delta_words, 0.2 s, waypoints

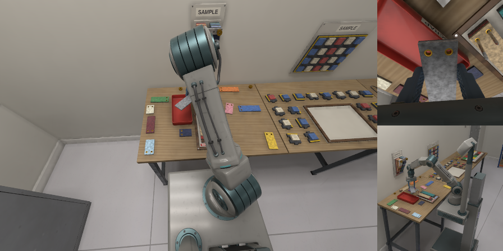R 15 558 576, -20 96 -19, 78 4 -62, 47. Base. Head -5 56. Camera 694, 0 83 56, 100 0 0

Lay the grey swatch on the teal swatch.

R right 26 up 1 near 21 ccw 7 close 10 B500500500
